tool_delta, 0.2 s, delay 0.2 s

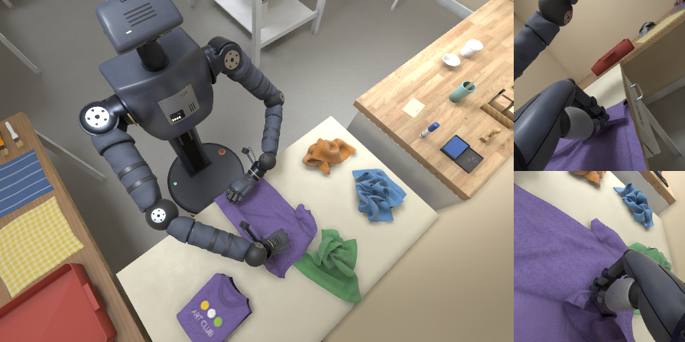R 90 1003 122, -1 100 1, 85 0 52, 0, tips 14 41 125, 22 51 126, 6 51 126, -13 47 122, -27 57 108. L -95 1006 298, -42 82 -39, 60 58 56, 0, tips 13 -44 124, 22 -51 126, 4 -50 127, -13 -47 122, -27 -49 110. Base. Camera 1839, 2 92 38, 100 -2 0

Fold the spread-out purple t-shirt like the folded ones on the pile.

R497506501500500497500t505538479i497478489m499490494r500500500l500500500 L500502500t507466481i497520490m502513493r500499500l500500500
